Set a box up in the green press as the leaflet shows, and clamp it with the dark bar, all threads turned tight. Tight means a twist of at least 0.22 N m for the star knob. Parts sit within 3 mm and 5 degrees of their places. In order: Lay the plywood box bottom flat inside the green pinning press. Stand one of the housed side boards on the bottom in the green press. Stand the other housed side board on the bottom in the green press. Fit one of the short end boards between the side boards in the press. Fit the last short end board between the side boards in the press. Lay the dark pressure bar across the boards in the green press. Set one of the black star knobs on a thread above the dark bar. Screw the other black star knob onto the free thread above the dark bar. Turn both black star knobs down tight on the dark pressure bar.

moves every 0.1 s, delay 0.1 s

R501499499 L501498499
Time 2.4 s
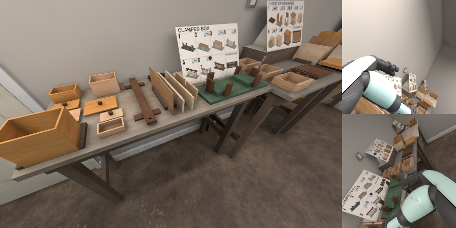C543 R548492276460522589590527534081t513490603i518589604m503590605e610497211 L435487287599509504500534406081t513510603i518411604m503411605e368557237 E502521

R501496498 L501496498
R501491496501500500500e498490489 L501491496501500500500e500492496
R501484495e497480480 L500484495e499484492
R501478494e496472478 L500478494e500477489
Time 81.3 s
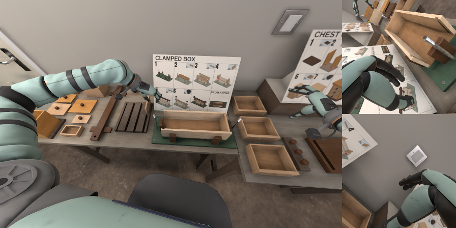C554 R612585320504582558506442581081t513490603i518589604m503590605e629579206 L471605346502598521400501508029t513481605i518440605m504440606e388557297 E512548

L482516506
L493513503500500501500
hold
hold
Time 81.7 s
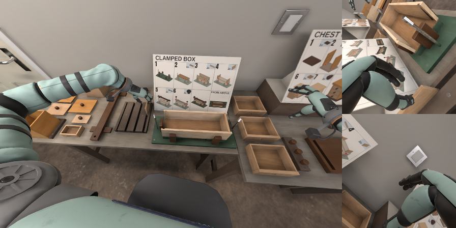C554 R612585320504582557506442582081t513490603i518589604m503590605e629579206 L464612349502598521400500508029t513481605i518440605m504440606e387559296 E512548

hold
L500499499
L500503500t500493499i500504500m500506499
L500511502
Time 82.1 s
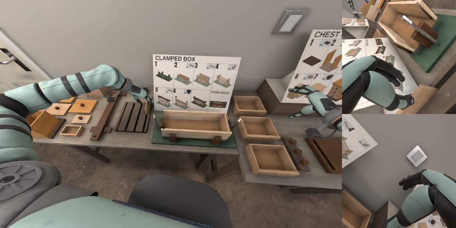C554 R612585320504582558506442581081t513490603i518589604m503590605e629579206 L464612349501598521400500508029t513481605i518440605m504440606e387559296 E512548

L500516503i500504500m500505500
L501518503t500496500i500505500m500504500
L501518503m500504500
L500516503t500497500i500505500m500505500
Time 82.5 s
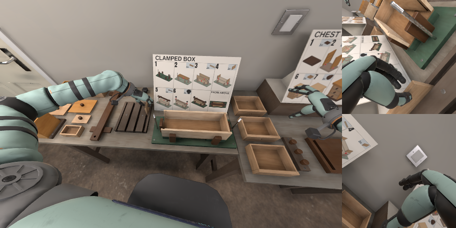C554 R612585320504582557506442582081t513490603i518589604m503590605e629579206 L464621351501598520400500508014t513474604i518447605m504447605e389565297 E512548

L500510502t500496500i500505500m500505500
L500503500t500496500i500505500m500505500
Lt500496500i500505500m500505500
Lt500501500i500505500m499500500
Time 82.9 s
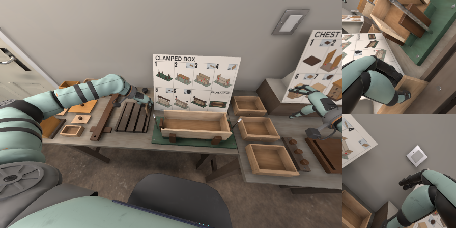C554 R612585320504582557506442581081t513490603i518589604m503590605e629579206 L464624351501598521400500508007t513471605i518452606m504452606e390566297 E512548

L500499499t500499500i500503500m500501500
Lt501493498i499503499m500502499
Lt501488496i499504497m501504498
Lt501485495i499506497m500504498
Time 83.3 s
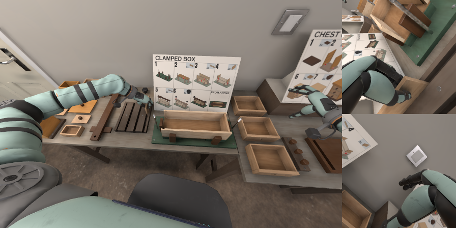C554 R612585320504582557506442582081t513490603i518589604m503590605e629579206 L465624351501598521400500508005t513471605i518453606m503453605e390566297 E512548

L499497499t501487496i500507497
L499489499i500508497m500505498
L499480499
L498468497501499499500
